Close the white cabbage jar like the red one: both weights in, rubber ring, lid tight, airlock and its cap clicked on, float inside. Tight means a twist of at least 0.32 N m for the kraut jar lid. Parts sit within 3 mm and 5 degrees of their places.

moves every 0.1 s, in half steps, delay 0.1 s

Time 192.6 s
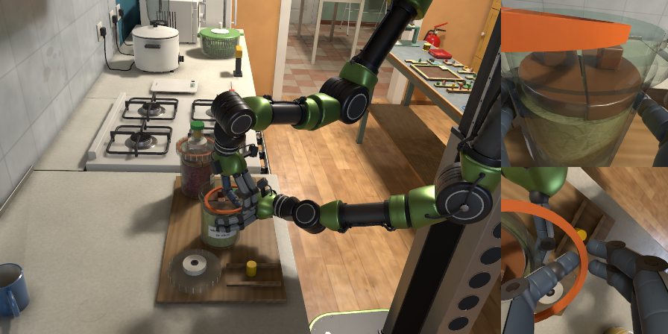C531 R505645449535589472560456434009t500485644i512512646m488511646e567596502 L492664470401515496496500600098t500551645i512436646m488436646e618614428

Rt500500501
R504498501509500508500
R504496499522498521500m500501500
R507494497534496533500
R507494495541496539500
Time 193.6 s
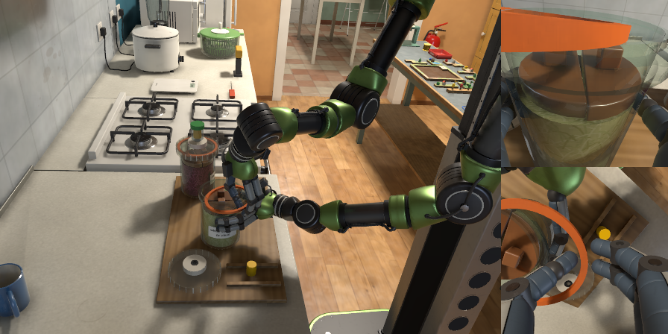C531 R506645449513599496569488428013t500484645i512515647m488514646e573597498 L492664470401515496496500600098t500551645i512436646m488436646e618614428

hold
hold
hold
R504500503
R504502503
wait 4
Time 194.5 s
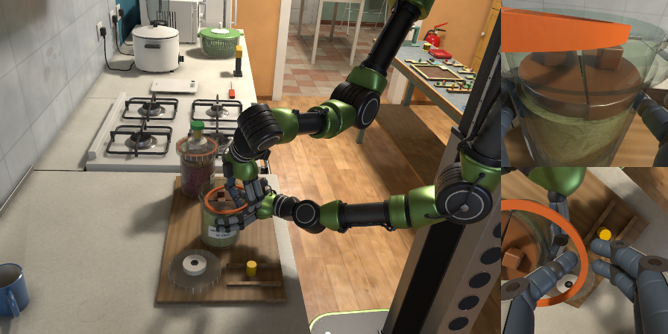C531 R506645449512599496569489428013t500484645i512515647m488514646e573598497 L492664470401515496496500600098t500551645i512436646m488436646e618614428

Rt500505500i500495500m500496500
hold
Rt500505500i500494500m500496500
Rt500505500i500494500m500496500
Rt500500499i500494500m500496500
R502498500t500499499i500499499m500496500
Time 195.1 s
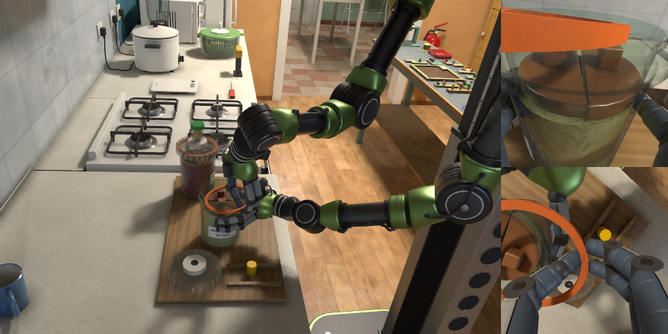C531 R506645449512599496569489428003t500489646i512509648m488509647e573598498 L492664470401515496496500600098t500551645i512436646m488436646e618614428

Rt500503499i500497499m500499500
Rt500507498i500496498m500498499
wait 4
Rt500503499i500498499m500499499
Rt500500499i500499500m500499500
Rt500498500i500502500m500502500
Rt500497500i500503500m500503500
Rt500496500i500504500m500504500
Rt500493500i500509500m500508500
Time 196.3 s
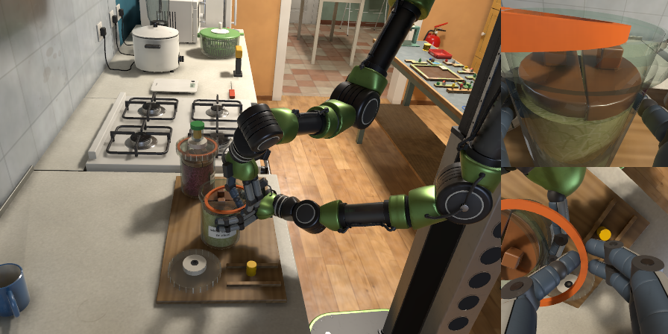C531 R506645449512599496569489428006t500487645i512510647m488511647e573597497 L492664470401515496496500600098t500551645i512436646m488436646e618614428

Rt500485500i500516499m500515500
Rt500479500i500522499m500522500
Rt500475500i500526500m500526500
Rt500473500i500527500m500528500
Rt500466500i500528500m500528500
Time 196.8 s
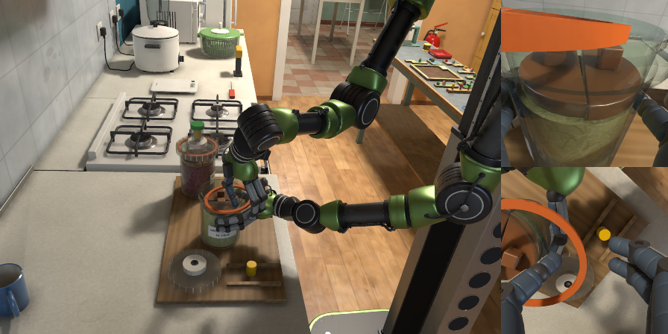C531 R506645449513599496569488428052t500467645i512536647m488536647e573597497 L492664470401515496496500600098t500551645i512436646m488436646e618614428

Rt500457497i500527499m500528499 Lt500459493i500531501
Rt500447491i500521500m500523499
Rt500449488i500516499m500515499
Rt500453485 Lt500459493i500535501m500535501
Rt500458482
